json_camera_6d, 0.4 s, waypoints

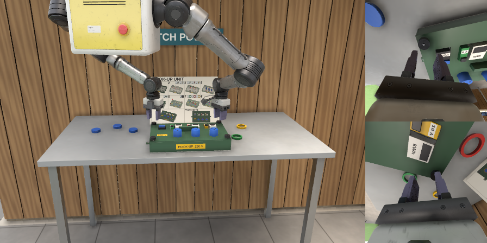R 201 -28 1611, 0 94 33, -54 -28 80, 38. L -153 -25 1591, 0 94 33, 95 11 -30, 38. Base. Camera 614, 0 -94 -33
{"right": {"position": [0.201, -0.028, 1.611], "rotation": [-0.843, 0.181, -0.507, -0.539, -0.277, 0.796], "gripper": 0.038}, "left": {"position": [-0.153, -0.025, 1.591], "rotation": [0.319, -0.311, 0.895, 0.948, 0.109, -0.300], "gripper": 0.038}, "base": [0.000, 0.000, 0.000]}

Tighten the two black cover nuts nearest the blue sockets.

{"right": {"position": [0.205, -0.019, 1.567], "rotation": [-0.100, 0.326, -0.940, -0.995, -0.035, 0.094], "gripper": 0.038}, "left": {"position": [-0.151, -0.015, 1.555], "rotation": [-0.515, -0.283, 0.809, 0.857, -0.166, 0.488], "gripper": 0.038}, "base": [0.000, 0.000, 0.000]}
